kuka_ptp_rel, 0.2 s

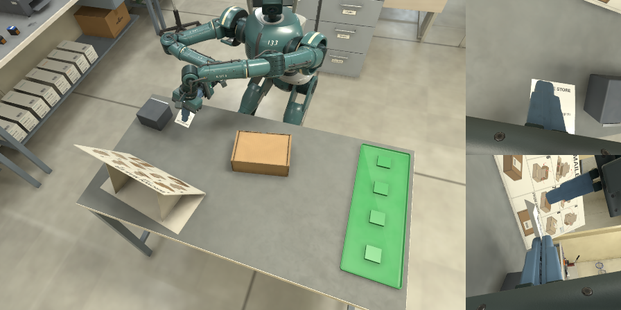R joints 88 40 -97 133 -1 -88 5, 509 -95 148, 99 8 -11, 11 1 99, 0. L joints 116 -3 -112 47 120 -74 52, 607 -48 166, 27 -17 -95, 7 -98 20, 0. Torso joints 254. Base. Camera 1072 655 1059, -40 -40 -83, -60 79 -9

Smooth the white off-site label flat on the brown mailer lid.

R: GRIP(0.0)
L: PTP_REL {A1 0.04, A2 0.04, A3 0.00, A4 0.10, A5 0.00, A6 0.02, A7 0.05}
SET_base({forward -4.2, left 25.6, turn_left 5.16})
